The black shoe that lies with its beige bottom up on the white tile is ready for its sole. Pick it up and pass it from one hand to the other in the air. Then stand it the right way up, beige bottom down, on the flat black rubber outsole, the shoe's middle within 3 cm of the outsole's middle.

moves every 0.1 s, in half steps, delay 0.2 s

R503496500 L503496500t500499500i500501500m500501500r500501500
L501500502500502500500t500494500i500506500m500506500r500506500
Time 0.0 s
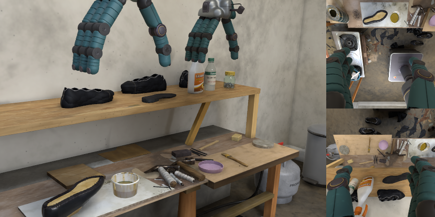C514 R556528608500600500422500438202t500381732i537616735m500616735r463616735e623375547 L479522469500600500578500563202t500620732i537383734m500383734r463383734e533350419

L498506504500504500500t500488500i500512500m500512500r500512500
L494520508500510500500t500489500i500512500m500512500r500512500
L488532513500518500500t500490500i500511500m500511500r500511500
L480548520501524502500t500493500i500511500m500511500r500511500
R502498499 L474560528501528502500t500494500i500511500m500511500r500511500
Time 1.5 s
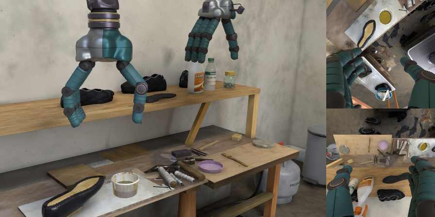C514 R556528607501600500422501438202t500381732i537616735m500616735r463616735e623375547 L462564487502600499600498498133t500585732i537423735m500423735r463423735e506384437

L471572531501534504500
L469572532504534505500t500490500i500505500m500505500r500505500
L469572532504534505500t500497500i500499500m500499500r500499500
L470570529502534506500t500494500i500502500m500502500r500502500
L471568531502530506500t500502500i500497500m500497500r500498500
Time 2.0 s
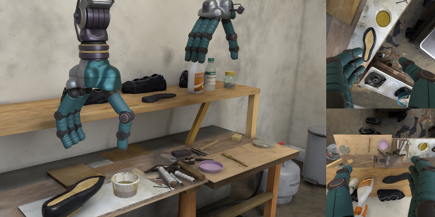C514 R556529607500600500422501438202t500381732i537616735m500616735r463616735e623375547 L454585496502600499594498466123t500578732i537427735m500427735r463427735e497407442

L471566531502524506500
L471562531504516505500
L471560531504510505500r500499500
L475550527502504506500
L480540523e504560517
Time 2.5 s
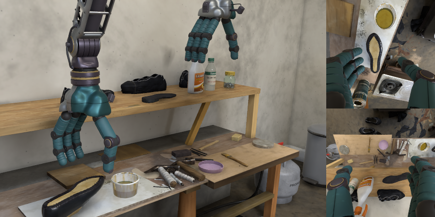C514 R556528607501600500422501438202t500381732i537616735m500616735r463616735e623375547 L446604504502600499583497445125t500578732i537425735m500425735r463425735e493431447

L486526517
L492514509
L495502507
L498498501
hold
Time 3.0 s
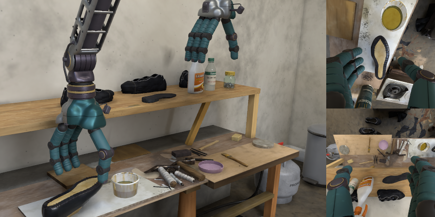C514 R556528607501600500422501438202t500381732i537616735m500616735r463616735e624375547 L442613509501600499583499444125t500578732i537424735m500424735r463425735e493445450

hold
hold
hold
L503494500
L503492500
L503490500
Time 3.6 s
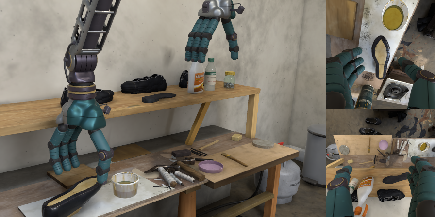C514 R556528607501600500422501438202t500381732i537616735m500616735r463616735e623375547 L441613509500600500583500444125t500578732i537424735m500424735r463425735e493445451

hold
hold
hold
L502504499t500496500i500504500m500504500r500504500
L503512497t500490500i500510500m500510500r500510500
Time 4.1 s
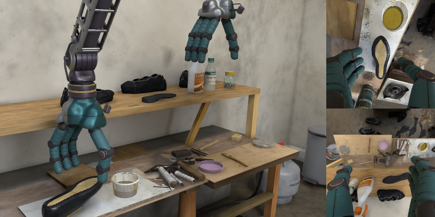C514 R556528607501600500422501438202t500381732i537616735m500616735r463616735e623375547 L441613509500600500583500444125t500578732i537424735m500424735r463425735e493444451

L503528497t500488500i500512500m500512500r500512500
L500540497i500511500m500511500r500510500
L502546496t500497500i500505500m500505500r500505500
L503544497t500496500i500503500m500503500
L502530499t500495500i500502500m500502500r500503500
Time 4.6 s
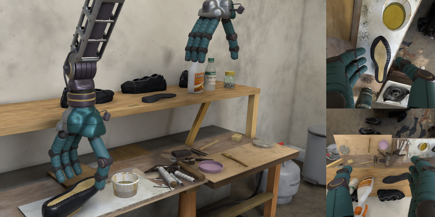C514 R556528607501600500422501438202t500381732i537616735m500616735r463616735e623375547 L441621508501600499583499444102t500567732i537437735m500437735r463437735e494451451

L500516500t500499500i500501500m500501500r500501500
L500504500t500497500i500502500m500502500r500502500
L503498500t500500499i500501500m500501500r500499500
Li500500499m500500499
Lt500498500i500503500m500503500r500503500
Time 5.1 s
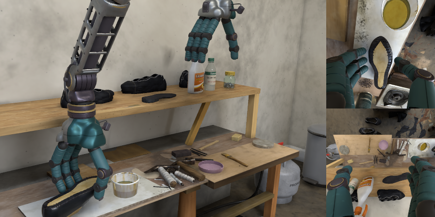C514 R556528607501600500422501438202t500381732i537616735m500616735r463616735e623375547 L441628508500600500583500444097t500564732i537439735m500439735r463439735e495459452

Lt500495500i500505500m500505500r500505500
hold
Lt500495500i500505500m500505500r500505500
Lt500495500i500505500m500505500r500505500
Lt500495500i500505500m500505500r500505500
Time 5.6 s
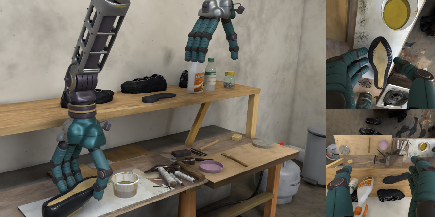C514 R556528607501600500422501438202t500381732i537616735m500616735r463616735e623375547 L441627508500600500583500444088t500560732i537443735m500443735r463443735e495458452

Lt500495500i500505500m500505500r500505500
Lt500495500i500505500m500501500r500505500
Lt500500499i500505500r500505500
Lt500501500i500505500r500506500
Li500500499r500506500
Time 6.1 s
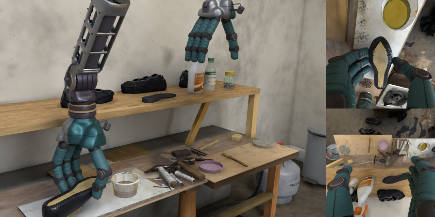C514 R556528607501600500422501438202t500381732i537616735m500616735r463616735e623375547 L441627508500600500583500444079t500555732i537450735m500447735r463450735e495458452

Li500499500r500506500
Lr500506500
Lr500506500
Lr500506500
Lt500495499i500503499m500503499r500503499
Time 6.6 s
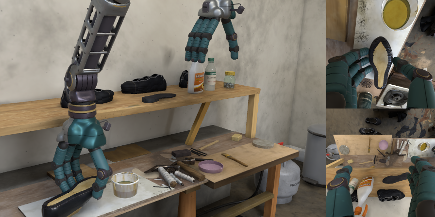C514 R556528607501600500422501438202t500381732i537616735m500616735r463616735e623375547 L441627508500600500583500444081t500557732i537450735m500447735r463459735e495458452

Lt500484497i500508499m500508499r500507498
Lt500474494i500513497m500513498r500512496
Lt500472494i500514498m500514498r500514496
Lt500472493i500515497m500515497r500515496
Lr500515496
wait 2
R503496497500500503500t500505500i500495500m500495500r500495500 L502488499
R505496496497500505500t500511500i500489500m500489500r500489500 L503480497
R506496492494500508500t500511500i500489500m500489500r500489500 L505464496
R506496489489500512500t500509499i500489499m500489499r500489499 L508450493500500500500
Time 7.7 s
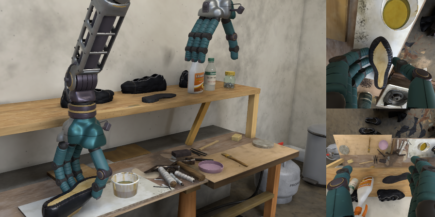C514 R556529607500600500422500438202t500382732i537615735m500615735r463615735e624375547 L441627508500600500583500444076t500554731i537452734m500449734r463461735e494458452

R504494483486498517500t500507499i500489499m500489499r500489499 L512436495500500497500
R507496481484498522500t500506500i500489500m500489500r500489500 L516430500499498493500
R506494479483500523500t500507500i500488500m500488500r500488500 L521428506500494484500
R507496478481500524500t500508500i500487500m500487500r500487500 L527432513500490479500e492500478
R506496479480498526500t500508500i500488500m500488500r500488500e539516533 L531436521500488473500e494522484
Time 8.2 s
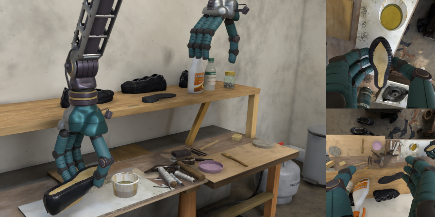C514 R556528603488599491423485437171t500397732i537596734m500596734r463596734e634374552 L444615507501600501583500444076t500554731i537453734m500449734r463461735e493445449

R507496478480498526500t500509499i500488500m500488500r500488500e565528550 L536440527501486467500
R503494479480500526500t500509499i500487500m500487500r500487500 L538442528501484465500
R510498481481500524500t500510500i500488500m500488500r500488500 L541444528501484465500
R507496478480498526500t500510500i500488500m500488500r500488500 L539444530504484465500
R504496478480498526500t500511500i500495500m500495500r500495500 L541444528504484465500
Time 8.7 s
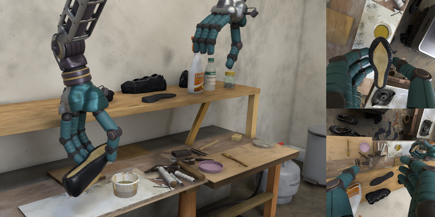C514 R556528597469592476430461441140t500409732i537577734m500577734r463577734e651377562 L453600513525597504586479454076t500554731i537453734m500449734r463461735e491446444

R506498479480500526500t500512500i500495500m500495500r500495500 L539444530502484466500
R506498476480500526500t500512500i500497500m500497500r500497500 L542444530502484466500
R506498476478500524500t500512500i500497500m500497500r500497500 L542446530502484466500
R506498476478498524500t500501500 L542446527504486465500
R504498478480498526500t500509500i500493500m500493500r500493500 L542446527504486465500
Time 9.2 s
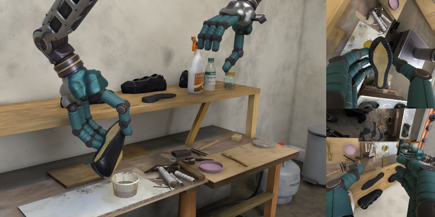C514 R556527590451579463441438448114t500424732i537566734m500566734r463566734e667386572 L464585521552584512582454466076t500553731i537453734m500449734r463461735e492456446

R506500476480500526500t500504500i500499500m500499500r500499500 L545446527502484466500
R506500476480500526500t500508500i500497500m500497500r500497500 L546446526502484466500
R506500476480498526500t500501500i500503500m500503500r500503500 L546446526504486465500
R504500478480498526500 L545446524504486465500
R503502476481500524500t500499500 L549446526504486465500
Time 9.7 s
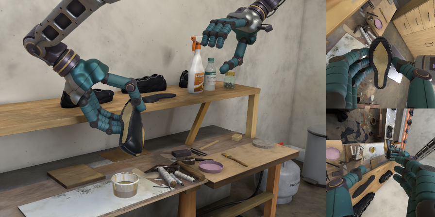C514 R556527584437560450457420459100t500433732i537562734m500562734r463562734e681400580 L475571529572565523569432476076t500553731i537452734m500449734r463461735e495468449

R503500473481500524500i500501500m500501500r500501500 L549444523504484465500
R500500473481500524500 L549444523504484465500
R498502470481500524500 L547444523504484465500
R494502468481500524500e513590515 L546444526504484465500
R490504464481500524500e503592513 L545444524504484465500
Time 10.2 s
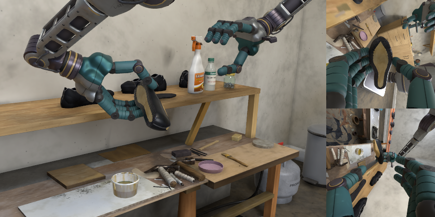C514 R556527577427537442476407472102t500434732i537564734m500564734r463564734e690419585 L486557537584540536548414482076t500553731i537452734m500449734r463461735e495473447

R487504461480498523500e502594509 L545446524504484465500
R485504458480498523500e500602506 L545448524505484464500
R483504459481500524500e498600501 L545448527504484465500e496526459
R480504459483500523500 L544448526504484465500
R483506459483500520500 L544450523504484468500
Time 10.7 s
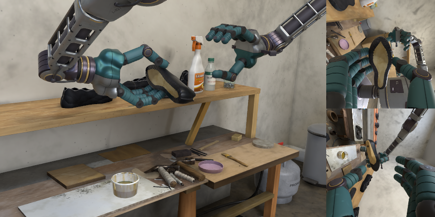C514 R552527568424510436497401488102t500434732i537564734m500564734r463564734e693442588 L498543545586512549522404485076t500553731i537452734m500449734r463461735e492473435

R485502465486500517500 L537456521502486472500
R489502472489502515500 L530462516502490477500
R491500481492502509500 L520474511501494483500
R495498485494500505500 L514484507501496489500
R499498493 L507490502
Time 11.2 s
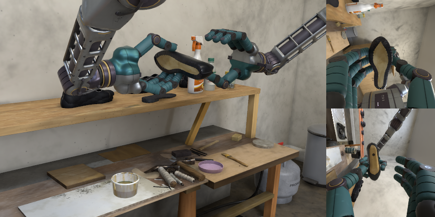C514 R548528559424489436514401500102t500434732i537564734m500564734r463564734e692463587 L507532551580491559500401485076t500553731i537452734m500449734r463461735e490476423

hold
hold
hold
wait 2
R503494497 L504496499500500497500
R503492497
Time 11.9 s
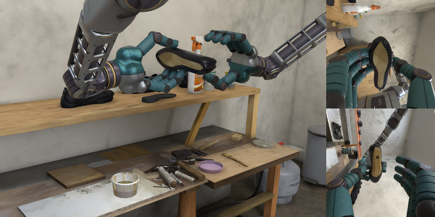C514 R546528557424485437517402503102t500434732i537564734m500564734r463564734e691466586 L509529552578485561494402484076t500553731i537452734m500449734r463461735e490477422

R504494499 L504496499
hold
hold
R498498494t500503500i500497500m500497500r500497500
R492498491t500508500i500492500m500492500r500492500
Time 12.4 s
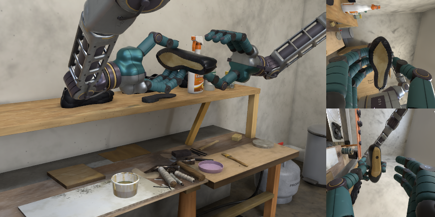C514 R547528557424485437517402503102t500434732i537564734m500564734r463564734e691466587 L510529552578484561493402483076t500553731i537452734m500449734r463461735e490477422

R484500485t500512500i500488500m500488500r500488500
R478504477t500512500i500488500m500488500r500488500
R471506470t500503500i500499500m500499500r500499500
R467508468t500511498i500494499m500494499r500494499
R467508468t500504500i500496500m500496500r500496500
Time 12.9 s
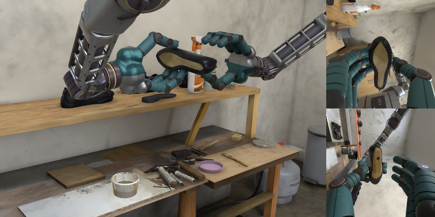C514 R543529554424484436517402503081t500444732i537553735m500553735r463553735e689467586 L510529552578485561493402483076t500553731i537452734m500449734r463461735e490477422

R468508469t500509499i500495500m500495500r500495500
R469504471t500500501i500499501m500499501r500499501
R475504474
R484502482
R492500491i500499500m500499500r500499500
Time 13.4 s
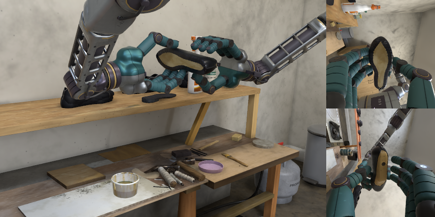C514 R534531546425484436518402504068t500452731i537548734m500548734r463548734e683472586 L510529552578485561493402484076t500553731i537452734m500449734r463461735e490477422

R497498497
hold
R502496499
Rt500503500i500497500m500497500r500497500
Rt500505500i500494500m500494500r500494500
Rt500505500
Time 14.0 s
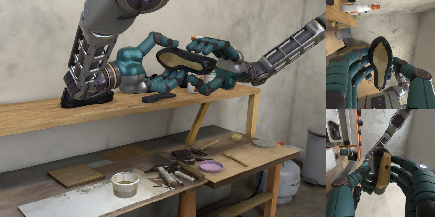C514 R531532543424485436517402503070t500450732i537548735m500548735r463548735e681474585 L510529552578484561493402483076t500553731i537452734m500449734r463461735e490477422

Rt500505500i500494500m500494500r500500499
Rt500505500i500494500m500500499
Rt500505500i500499500
Rt500505500r500501500
Rt500504499i500495499m500496500r500498500
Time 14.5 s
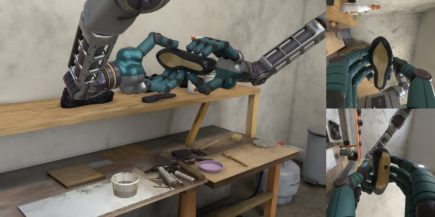C514 R531532543424485436517402503059t500456732i537542735m500543735r463546734e681473585 L510529552578485561494402483076t500553731i537452734m500449734r463460735e490477422

Rt500514496i500488497m500490498r500492499
Rt500523492i500483495m500484497r500486497
Rt500526491i500482495m500484496r500486497
Rt500526491i500482496m500484497r500486497
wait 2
L503496500499500498500t500486498i500507499m500508499r500508498
Lt500501500i500501500m500501500r500501500
Li500499500m500499500r500499500
Lt500502500i500499500m500499500r500499500
Lt500502500i500498500m500498500r500498500
Lt500503500i500498500m500498500r500498500
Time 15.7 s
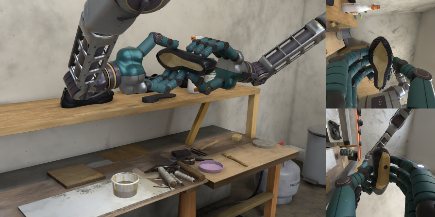C514 R531532543424485437517402503053t500460732i537540735m500542734r463544734e681474585 L510529553578485561494402483079t500555731i537450734m500447734r463458735e490477422

Lt500505500i500494500m500495500r500491500
Lt500503500i500494500m500495500r500485499
Lt500501500
R502494499501500502500 Li500499500m500500501r500494500
R503494500 L499496496t500505500i500495500m500496500r500494500
R505492503 L492498491t500511500i500490500m500491500r500490500
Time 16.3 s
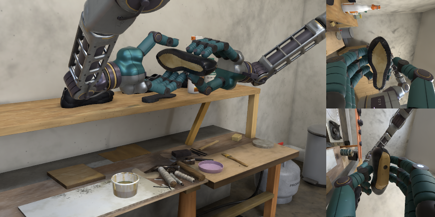C514 R531533543424485437517401503053t500459732i537540735m500541734r463543734e681474585 L510529553578484561493402484089t500559731i537444734m500441734r463444734e490477422

R511492506 L483500483t500515501i500486500m500487500r500487500
R515492511500502500500 L471502472m500491500
R514492517500504497500 L460504463t500507500
R511492525501506492500e508472506 L452506457
R504492529501510486500 L452508457
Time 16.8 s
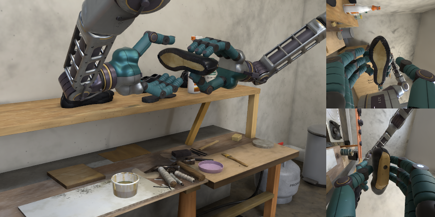C514 R532532545424485437517401503053t500459732i537540735m500541734r463543734e683473586 L506530549578485561493402484113t500571732i537431735m500430735r463431734e490478421

R495494534503514482500 L455506460
R489496536502516477500 L467504471
R483496539500518473500 L479500481
R480496541502520472500 L492498491
R479496540504522470500 L499496496
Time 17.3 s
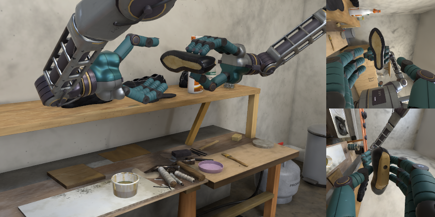C514 R532532553417495445504400502053t500459732i537540735m500541734r463543734e689462587 L493532540578485561493402484116t500574732i537429734m500429735r463430734e491481422

R479496540504522470500
R479494540502522472500
R477496541502520472500
R477496538504520470500
R475494538504520470500
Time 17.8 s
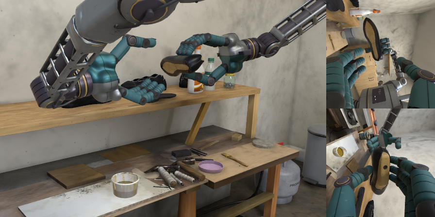C514 R525534565409522464475403505053t500459732i537539735m500541734r463543734e691445588 L491533538578484561493402484116t500574732i537429734m500429735r463430734e492482422

R476494539504522470500
R475496538502522472500
R475496538502522472500
R475496538504520470500
R476496537504520470500
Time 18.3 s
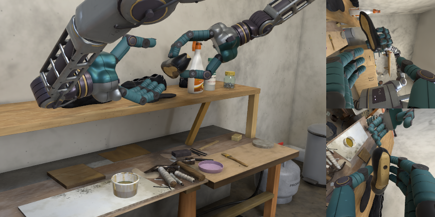C514 R519535577414547482451414512053t500459732i537539735m500541734r463543734e684428587 L491533538578484561493402484116t500574732i537429734m500429735r463430734e492483422

R476496534503518473500
R482494529504516478500
R486494523504512480500
R489496520503512482500
R484496519504512483500e393434434
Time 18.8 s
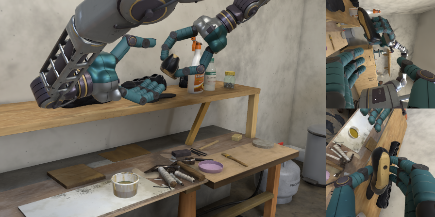C514 R513537587425566496435428523053t500459732i537539735m500541734r463543734e661405580 L491533538578484561493402484116t500574732i537429734m500429735r463430734e492482422

R489494520504512483500e393438426
R489496518504510483500e389446418
R489494520504512483500e386454411
R486498520506512482500e382466404
R486498523504512480500e380478398
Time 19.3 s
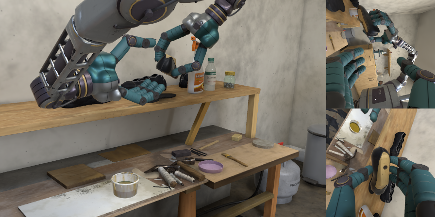C514 R509538593435576502428438530053t500459732i537539735m500541734r463543734e636388564 L491533538578484561493402484116t500574732i537429734m500429735r463430734e492482422

R484500524504512480500e382492398
R482504529506514479500e381512399
R476518537506518476500e371542395
R471532543506520473500e367574396
R468542549506518473500
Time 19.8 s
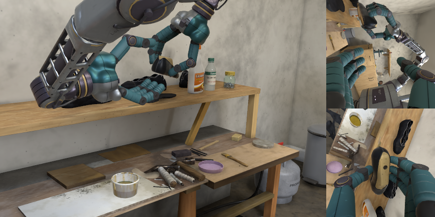C514 R505540600448585508423450538053t500459732i537539735m500541734r463543734e609384542 L491533538578484561493402484116t500574732i537429734m500429735r463430734e492482422

R470546547509516477500
R477542541508512482500
R482532529508510488500 L504494499
R491520521508506493500
R495510510507504499500
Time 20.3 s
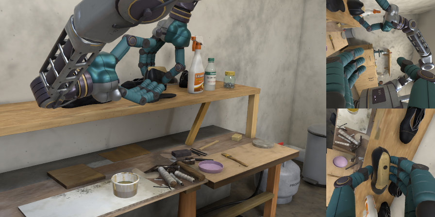C514 R498551613470595513420468550053t500459732i537539735m500541735r463543734e582408526 L491533538578485561493402484116t500574732i537429734m500429735r463430734e491482422

R502502506
R504498502504500502500
L504496499
R504494499
hold
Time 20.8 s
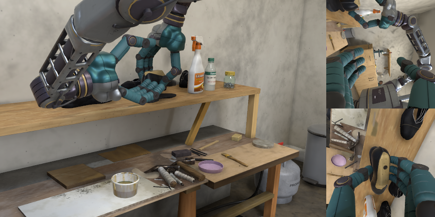C514 R496555616474595517420469552053t500459732i537539735m500541735r463543734e579416524 L491533538578484561493402484116t500574732i537429734m500429735r463430734e491482422

hold
R503490500
hold
hold
R504494499
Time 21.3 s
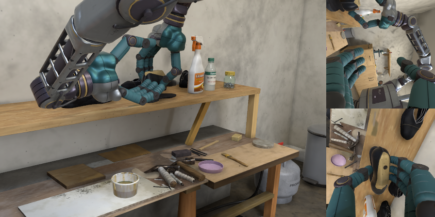C514 R496555616474595517420469552053t500459732i537539735m500541735r463543734e579415524 L491533538578484561493402484116t500574732i537429734m500429735r463430734e492482422

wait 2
R503496500
R503504500
R503516500
R503526500502500499500
R503530500
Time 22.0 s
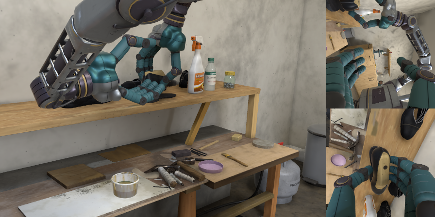C514 R496555616474595517420469552053t500459732i537539735m500541735r463543734e579416524 L491533538578484561493402484116t500574732i537429734m500429735r463430734e492482422

R503528500500500500500
R503522500500500500500
R503514500
R503506500
R504502499
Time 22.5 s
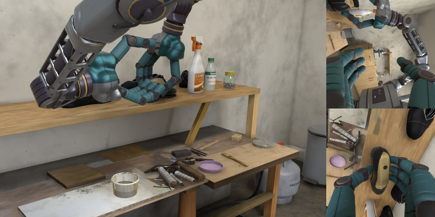C514 R496564616475596517420470552053t500459732i537539735m500541735r463543734e578423526 L491533538578484561493402484116t500574732i537429734m500429735r463430734e491482422

hold
hold
hold
hold
R504502499
hold
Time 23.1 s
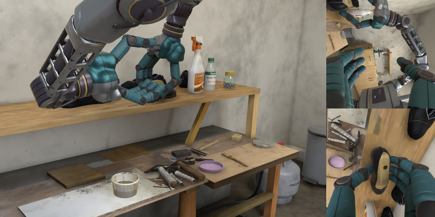C514 R496566616475595517420470552053t500459732i537540735m500541734r463543734e578424527 L491533538578484561493402484116t500574732i537429734m500429735r463430734e492482422

R504502499
L503496500
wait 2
Rt500515496i500491498m500492498r500493498
Rt500501500i500499500m500499500r500499500
Rt500499500i500501500m500501500r500501500
Rt500499500i500501500m500501500r500501500
Rt500498500i500502500m500502500r500502500
Rt500498500i500502500m500502500r500503500
R502500499t500492500i500507500m500506500r500507500
Rm500506500r500507500
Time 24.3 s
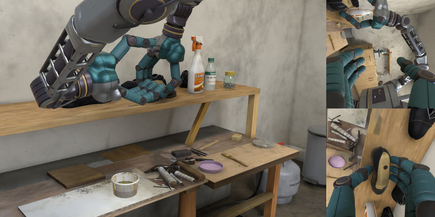C514 R496566616475595517420470552058t500457732i537542735m500543735r463545734e578424526 L491533538578484561493402484116t500574732i537429734m500429735r463430734e492482422

Ri500504499m500503500r500503500
Rr500499500
R503492500t500495500i500504500m500503500r500502500
R503486500t500490500i500510500m500509500r500508500
R503472500t500485500i500515500m500514500r500514500e496502493
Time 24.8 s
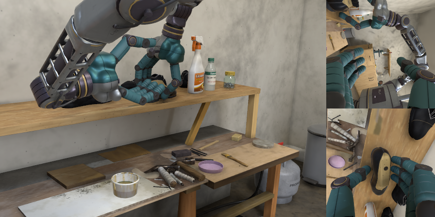C514 R496567616475595517420470552071t500449732i537548734m500549735r463551734e578425526 L491533538578484561493402484116t500574732i537429734m500429735r463430734e492482422

R504458499t500486500i500513500m500513500r500512500
R505444496
R506434495
R512426487
R524424476
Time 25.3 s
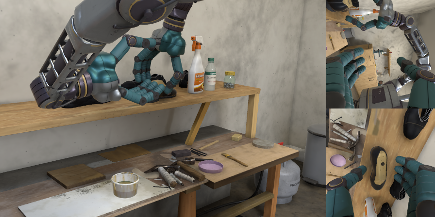C514 R496557616474595518420469552102t500434732i537564735m500564735r463564734e578419524 L491533538578484561493402484116t500574732i537429734m500429735r463430734e492482422

R531422462
R540422455
R545426451e512432455
R542434453
R531448462
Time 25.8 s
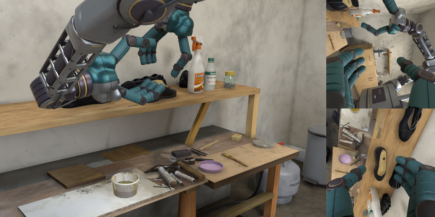C514 R504538607473595518420468551103t500433732i537564735m500564735r463565734e582397516 L491533538578484561493402483116t500574732i537429734m500429735r463430734e492482422

R523464478
R514480488
hold
R503496500
hold
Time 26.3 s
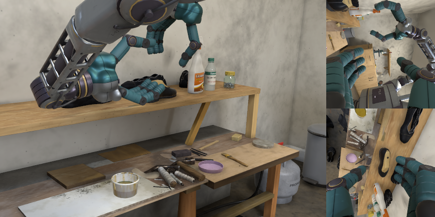C514 R510528600474595518420469552103t500433732i537564735m500564735r463565734e587383508 L491533538578484561493402484116t500574732i537429734m500429735r463430734e492483423

hold
hold
hold
R503496500
hold
R503494500
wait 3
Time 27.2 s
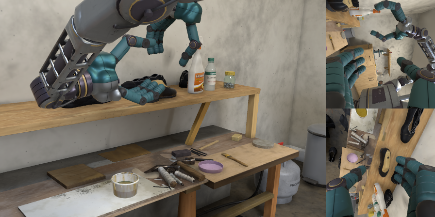C514 R510528600475595517420470552103t500433732i537564735m500564735r463565734e586383508 L491533538578484561493402484116t500574732i537429734m500429735r463430734e492482422

hold
hold
hold
hold
hold
